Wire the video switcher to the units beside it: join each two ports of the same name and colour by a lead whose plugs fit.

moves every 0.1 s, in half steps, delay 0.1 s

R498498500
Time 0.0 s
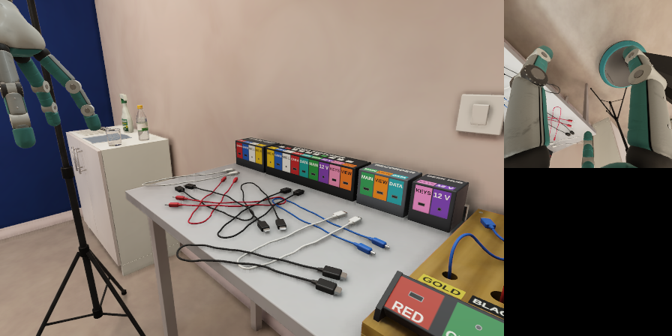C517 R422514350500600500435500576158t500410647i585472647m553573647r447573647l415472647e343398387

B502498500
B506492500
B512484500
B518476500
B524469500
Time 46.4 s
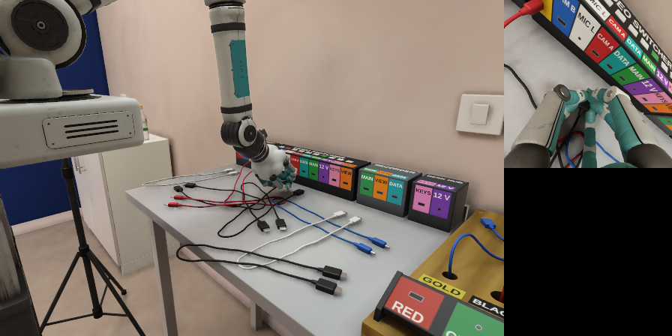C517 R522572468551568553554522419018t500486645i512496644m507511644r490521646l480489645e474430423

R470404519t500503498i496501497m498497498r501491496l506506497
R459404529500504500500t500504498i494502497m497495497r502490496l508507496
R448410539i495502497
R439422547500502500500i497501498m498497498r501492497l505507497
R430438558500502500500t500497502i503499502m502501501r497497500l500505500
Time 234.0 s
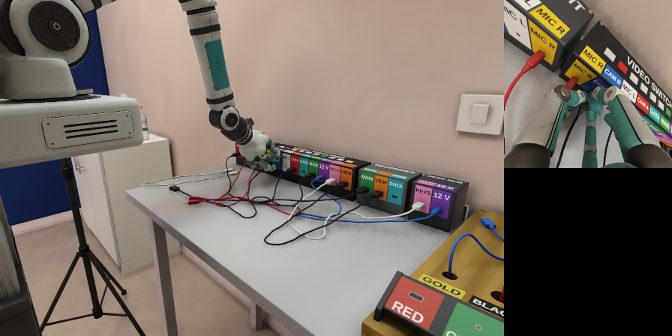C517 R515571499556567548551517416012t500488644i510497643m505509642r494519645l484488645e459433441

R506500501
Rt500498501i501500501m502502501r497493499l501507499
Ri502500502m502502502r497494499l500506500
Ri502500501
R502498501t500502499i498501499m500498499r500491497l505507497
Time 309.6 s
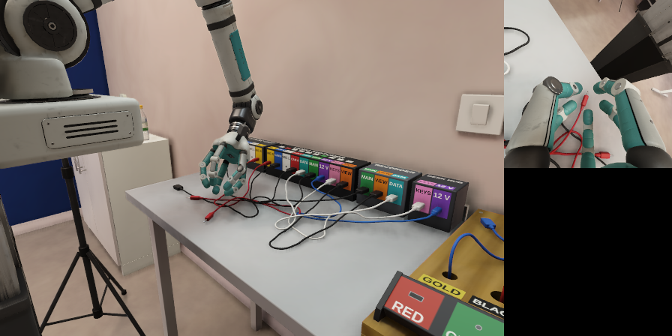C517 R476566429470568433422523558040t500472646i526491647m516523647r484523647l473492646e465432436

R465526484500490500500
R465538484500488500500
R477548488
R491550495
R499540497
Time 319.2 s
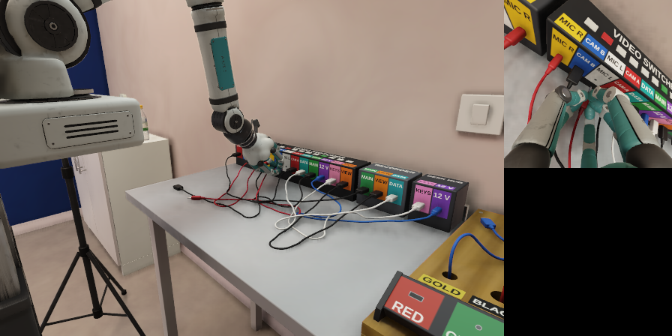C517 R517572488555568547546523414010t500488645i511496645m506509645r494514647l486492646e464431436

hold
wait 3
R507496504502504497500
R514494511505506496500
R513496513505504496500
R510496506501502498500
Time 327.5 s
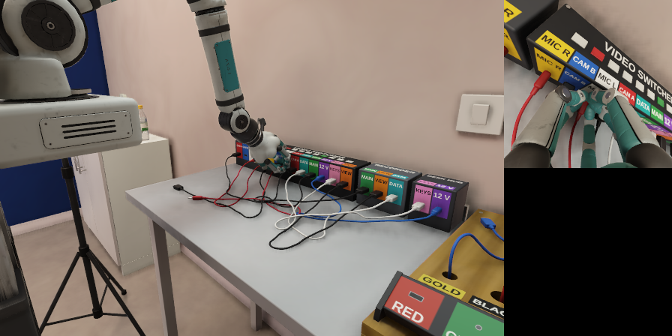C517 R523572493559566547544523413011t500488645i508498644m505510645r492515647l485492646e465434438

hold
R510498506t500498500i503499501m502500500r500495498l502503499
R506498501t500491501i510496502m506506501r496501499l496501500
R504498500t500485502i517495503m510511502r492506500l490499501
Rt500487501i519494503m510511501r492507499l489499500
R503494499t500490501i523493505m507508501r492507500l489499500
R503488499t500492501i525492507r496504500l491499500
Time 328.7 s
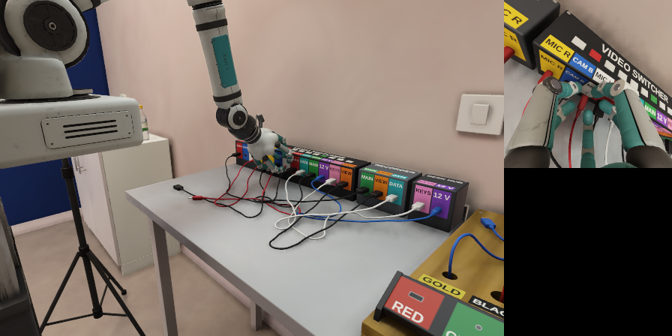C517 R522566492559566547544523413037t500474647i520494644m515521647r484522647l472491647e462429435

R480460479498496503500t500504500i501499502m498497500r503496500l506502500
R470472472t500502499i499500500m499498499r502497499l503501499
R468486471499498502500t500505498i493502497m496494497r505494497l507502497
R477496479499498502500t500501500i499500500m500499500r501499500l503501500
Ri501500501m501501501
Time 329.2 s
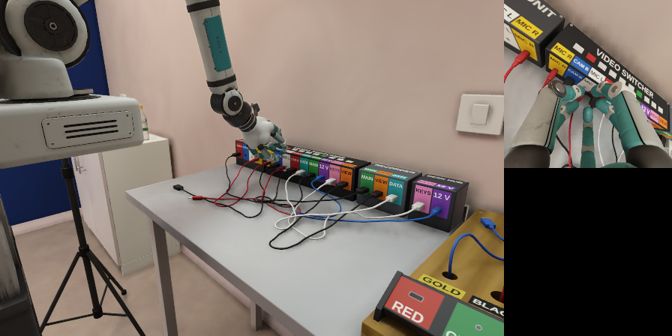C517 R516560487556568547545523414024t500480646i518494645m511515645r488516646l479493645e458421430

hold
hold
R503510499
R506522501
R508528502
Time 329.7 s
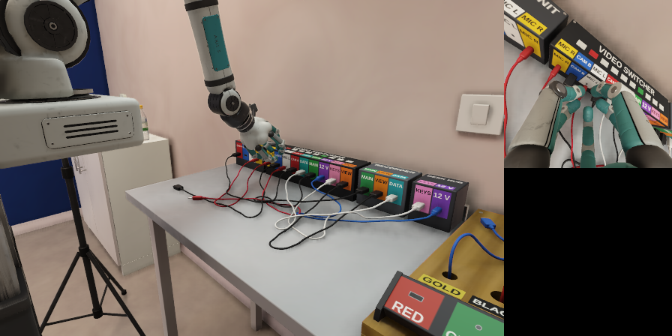C517 R516561487556568548546523414027t500479647i520494647m513517647r488517647l480493647e459423431

R509528505
R507530504
R504530500
R503526499
R501522498t500502500i498501500m499498500r501498500l502501500
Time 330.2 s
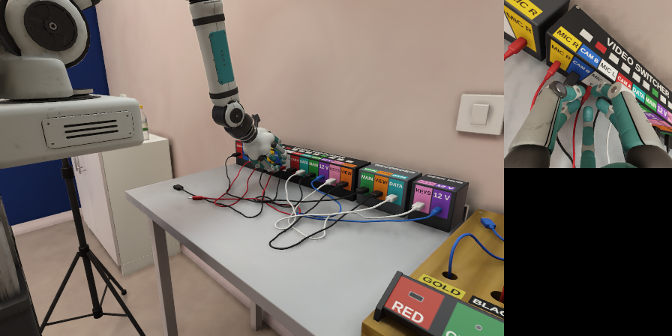C517 R518570488556568548546523414027t500479647i520494647m513517647r488517647l480493647e463430435

R501512498t500505500i494502500m497496500r503495500l505502500
R503504499t500508500m495493500r505493500l505502500
R504500500t500505500i494502500m496496500r503495500l506502500
R504498500t500505499i494502499m496495499r501499499l506502499
R505496503i495501497m497496497r504495497l505502497
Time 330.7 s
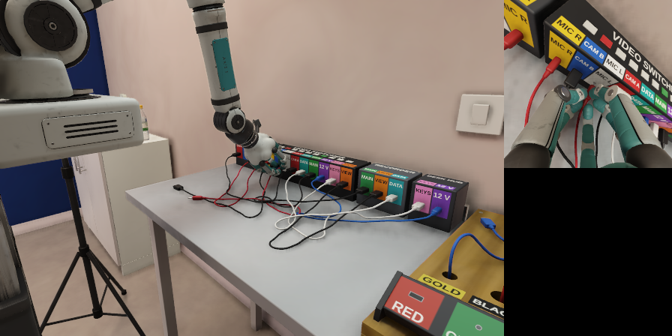C517 R518572489556568547546523414014t500486647i514496647m509512647r491513648l484495648e464432436

R507494504t500508496i488504493m493490493r509487492l513505492
R509492505t500513492i482506487m489484487r513480486l520507486
R512490507t500516490i479507485m487482485r515478483l523509484
R517492510
R524494514i481506486m487482485r514478483l522510484
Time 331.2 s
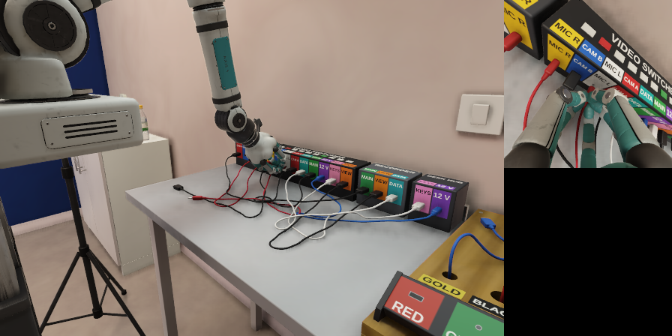C517 R519572490555569547546522414006t500490645i508498644m506508644r494511646l489494645e464432436

R525494517
R524496519
R518498516502502497500m488483486r514479483l522509485
R518498516i482505487
R521496515t500513492m489483486r513479484
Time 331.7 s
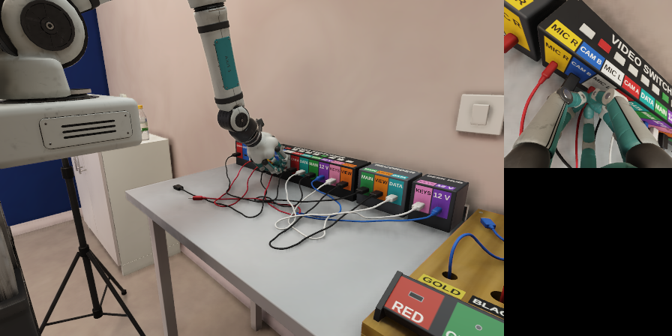C517 R520572491555570546545522413005t500491644i508498644m505508644r494511646l488495645e464433437

R521494515l521509485
Rt500512492m489483487
Ri483505488
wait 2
R512494507t500510493i485504489m491486488r511482486l518508487
R504494500t500501497i496501496m497495495r504491493l508504494
R503494499t500490502i509496502m505506501r496503499l495500500
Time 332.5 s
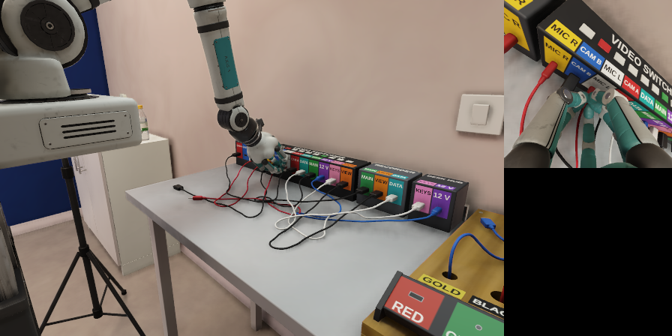C517 R520572490555569546545522413006t500491644i508498644m505508644r494511646l488494645e464432436

R501494498t500487503i513495503m508510503r493507501l490499502
R492488490r493507501l490499501
R481482481t500495501r494506501l491499501
R477462479r498502501l497499501
R482446484
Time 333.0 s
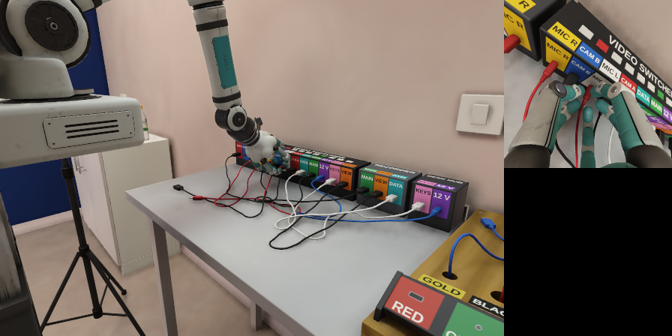C517 R518570488556568547545522414029t500478647i520493646m513518647r486519646l477493646e462428434

R487448487i501500500r501499500l502500500
R492460490
R496478495
hold
R499498497
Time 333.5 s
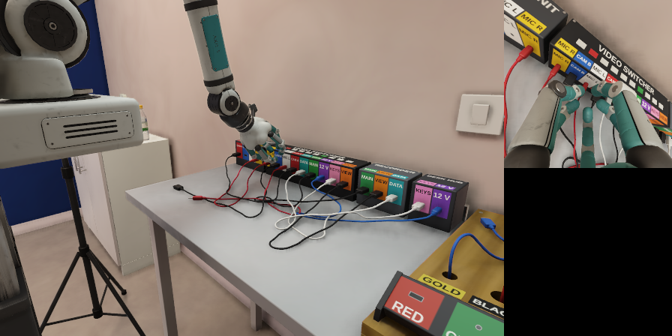C517 R515560486556568547545522414029t500478647i521493647m513518647r486518647l478493647e458421430

hold
R499498495500496500500t500498500i501500500m501501500r500501500l499500500
R488498488500484500500t500495500i505499500m503504500r498504500l495499500
R477498479500470500500t500494500i505498500m503504500r497504500
R472498474500464500500t500496500
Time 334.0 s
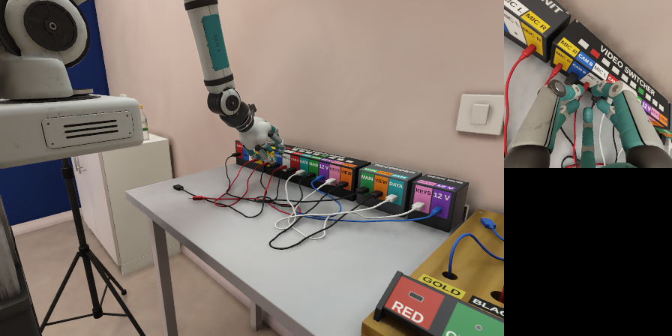C517 R514560486552568551552522417034t500475647i524493646m514520647r485520647l476492647e459420428

R470498472502462501500i502499500l498499500
R469498474502460501500m501501500
R471498475500460500500
R471498475500460500500
R471498475500460500500
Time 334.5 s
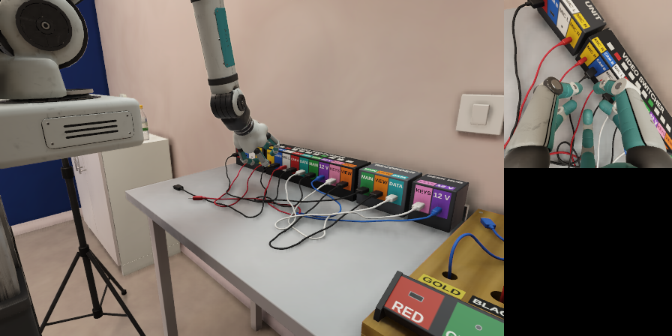C517 R505560480531568566577522440040t500472647i526491646m516523647r483522647l474491647e465419420

R469500474501460503500
R469500474502460501500
R471500475500460500500
R471498475500460500500
R471498475500460500500
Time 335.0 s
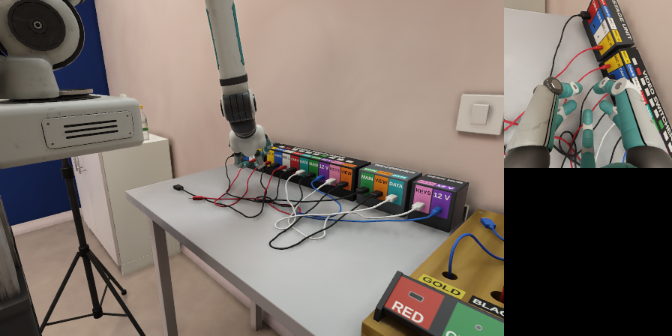C517 R497560474506568573593522472040t500472647i526491646m516523647r483522647l473491647e470419413

R470498477499460502500
R470498477499460502500
R470498477500460500500
R471498478500460500500
R471498478500462500500
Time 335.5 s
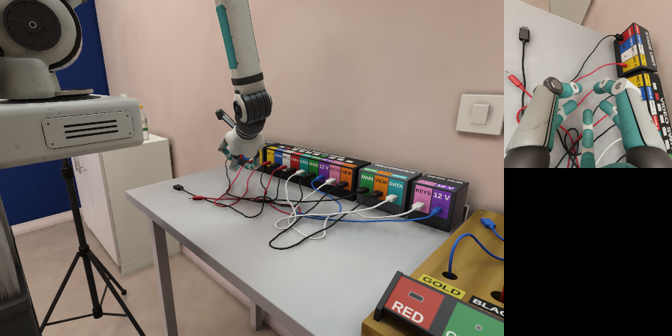C517 R488560468479568570597522507040t500472647i526491646m516523647r483522647l473491647e473420409

R470498477500462500500
R469500479500460500500
R469500479499460502500
R469498479499460502500
R469498479500460500500
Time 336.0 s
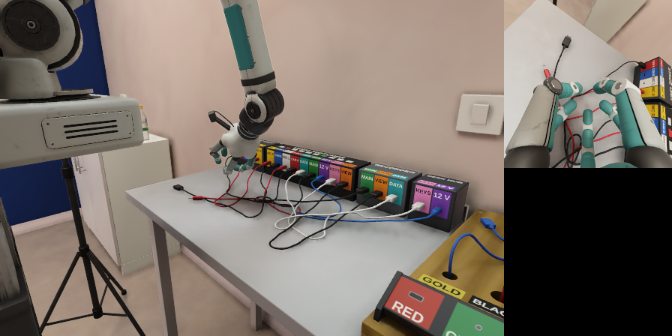C517 R479560462456569558589523541040t500472647i526491646m516523647r483522647l473491647e475422410

R470498480500462500500
R469500479500462500500
R469502479500462500500
R470506480500460500500
R470510480499460502500
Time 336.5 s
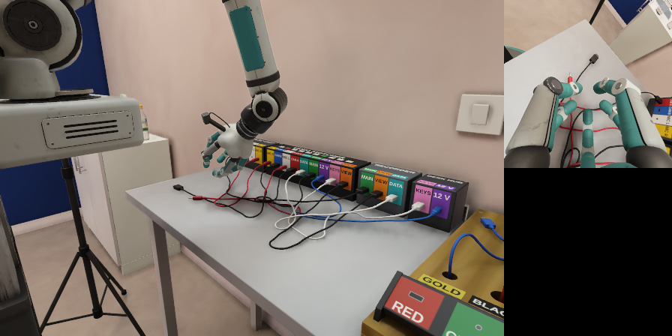C517 R471560456439569539569522569040t500472647i526491646m516523647r483522647l473491647e475423413

R472514481499460502500
R473516483500462500500
R476518486500464500500
R479520485500468500500
R487514490500480500500
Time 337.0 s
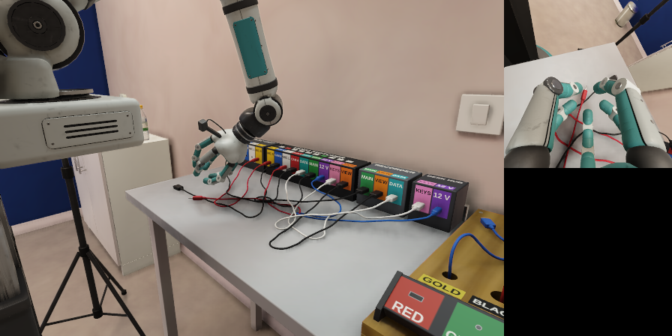C517 R464565451429568515541523588040t500472647i526491646m516523647r483522647l473491647e475429420

hold
hold
hold
R491502511502496501500t500502499i498501499m498498499r502498499l502501499
R483510525502490501500t500505498i493502497m496494497r505494497l507502497
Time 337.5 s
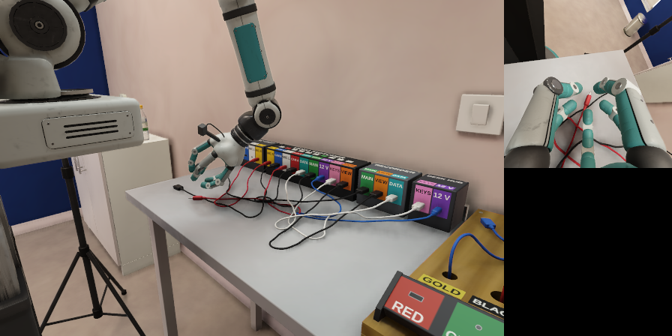C517 R463566451428568511535523591040t500472647i526491646m516523647r483522647l474491647e475430422

R477524535500486500500t500501499i499501499m499498499r501499499l502501499
R477536535500486500500t500503499i496501498m497496498r503496498l505501498
R482548522t500498502i503499502m502502502r498503502l497499502
R490550508
R498542499503500499500t500498501
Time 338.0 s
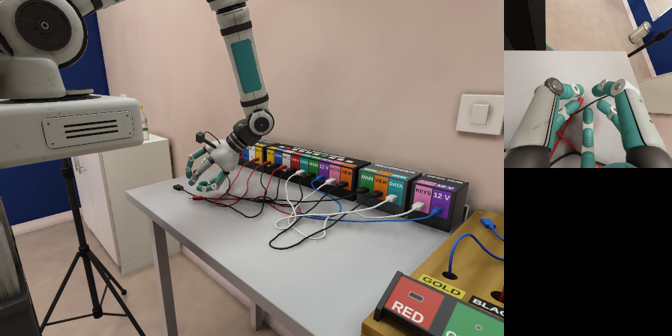C517 R457575458427568504526523594033t500474646i524492645m514520646r486520646l477492645e475439431

R501528498
R499514497
R499506497t500502500i499501500m499498500r501499500l502501500
R501504498t500506500i495502500m496496500r502496501l505502500
R502506497t500509500i492503500m494493500r503494501l507503500
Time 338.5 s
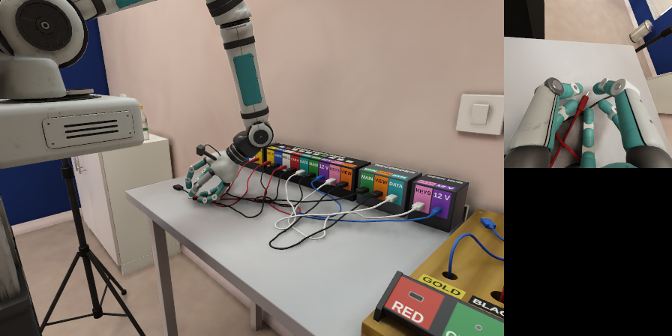C517 R458581458427568505526522594034t500474647i525492647m515520647r487520646l477492646e477443432

R504506498t500511500i490503500m493491500r504492501l509504500
R504506498t500511500i489503500m493491500r504491501l499501500
R502504497t500503499i495501498m497496498r500495499l504503498
R500502496t500506496i491503495m494492494r503490495l510506495
Rt500507496i489504494m492490493r504488493l514508494
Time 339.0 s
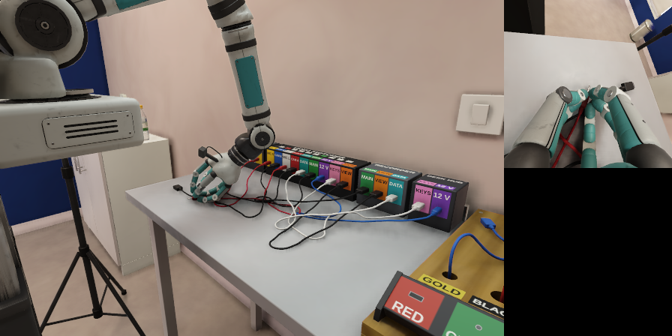C517 R459582459427568505526522594012t500487646i513496646m508511647r495514647l484491646e477444432

Rr504488494
Rm494493496
hold
R499496497t500506497i491503495m494492494r504487493l512508493
R497482501500504500500t500507496i490503493r505486492l513509492
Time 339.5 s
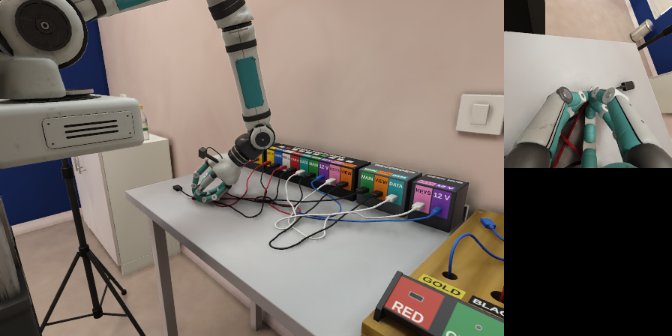C517 R459582458427568504526522594007t500490645i510497645m506508645r495513646l487492646e477444432

R496466507500512500500m493491493
R497454521500522500500
R496452537500530500500i490503494
R497462555500534500500
R498476564500534500500
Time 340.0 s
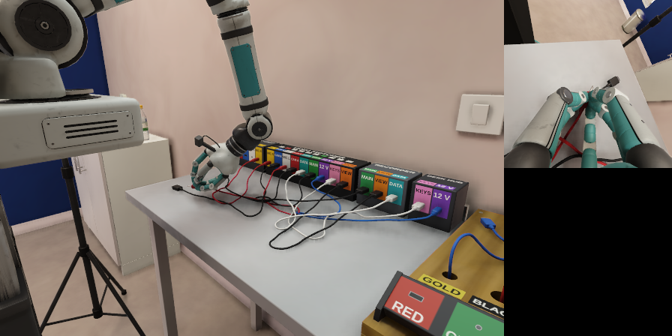C517 R458573465429568517542522588006t500490645i510496644m505507645r496514646l488492646e473435430

R502486571501534503500
R503492572502534501500
R504494570500534500500
R503492569500534500500
R504492570502536501500
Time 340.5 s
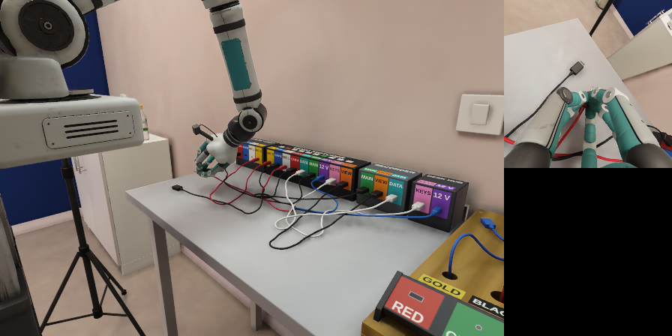C517 R459570485437568537567523570006t500490645i510496644m505507644r496514646l488492646e469434433

R504492570503538499500
R506490567501538498500
R506490564500536500500
R505490554502530501500
R504492540503522499500
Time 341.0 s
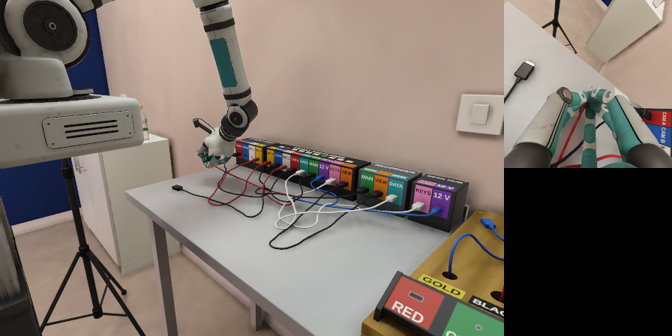C517 R461568504453568556586523545006t500490645i510496644m505507644r496514646l488492646e463432437

R502494520503514499500
hold
R499498497500500500500
hold
hold
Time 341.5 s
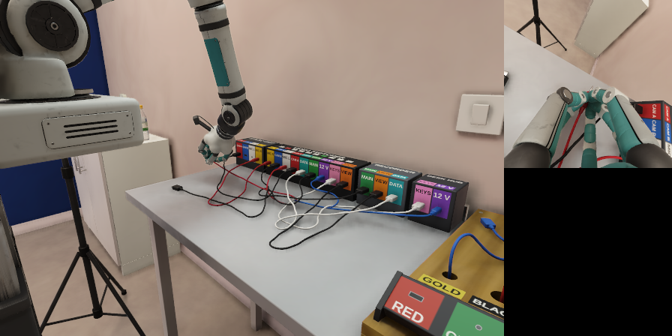C517 R462568508457568560590523538006t500490645i510496644m505507644r496514646l488492646e462432438

R495496516500506500500i491504494m494492494
R492494533500514500500t500506497
R492494544500526500500i491503495l512508493
R498494546500534500500t500505497m494493495r504486493
R506496536502538501500
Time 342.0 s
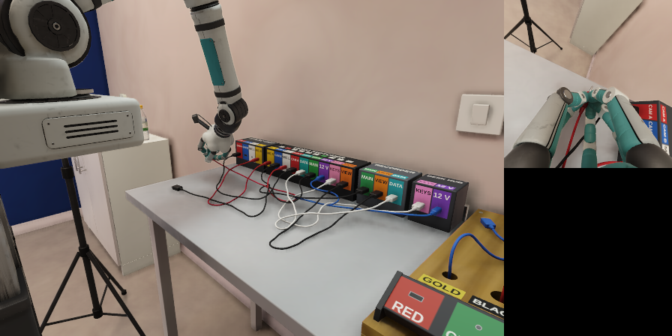C517 R461567515466568564594523526006t500491645i510496645m505507644r496514646l488492646e457431441

R515496525503540499500
R521498515501540498500m495493495
R523498509500540500500i492503495
R525500506500540500500
R527500502501540498500
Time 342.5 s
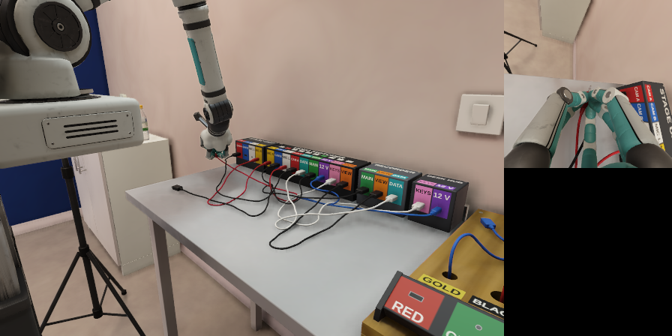C517 R466567521490568572597523491006t500491645i510496645m505507645r496514647l488492646e452430443

R526500499501540498500
R527500498500540500500
R529500499500540500500
R530502497500540500500
R530504497500540500500
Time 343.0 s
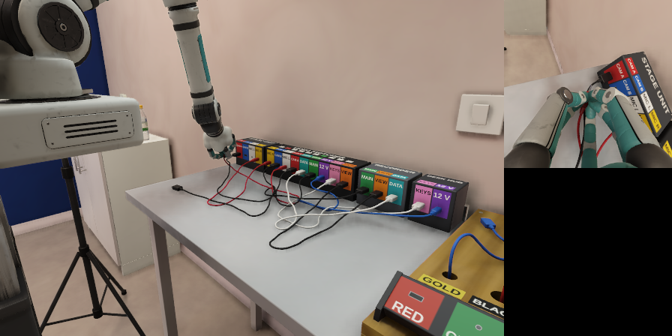C517 R474568522516568571588523458006t500490645i510496645m505507645r496514647l488492646e448430445

R530504497500540500500l511508493
R527504498501540498500
R527504498501540498500
R525506497500538500500
R525506497500538500500
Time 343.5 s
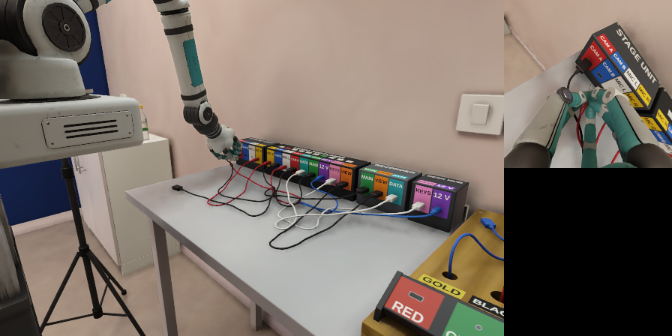C517 R483570522540568561567523430006t500490645i510496645m505507645r496514647l488492646e443432449

R525504497500540500500
R523504497500536500500
R514504497500522500500
hold
hold
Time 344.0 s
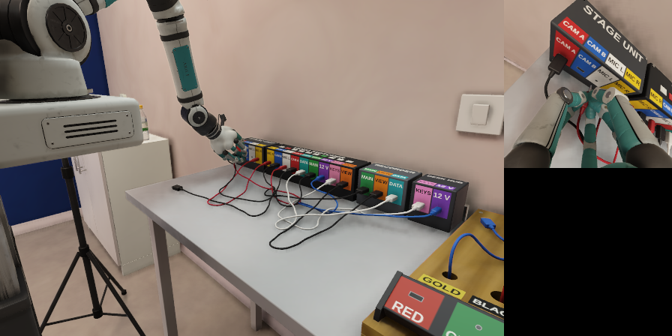C517 R488572521555568548546523414006t500490645i510496645m505507645r496514647l488492646e441435452

R499496497
hold
hold
R505500503503510495500
R511502509505516491500
R512502512
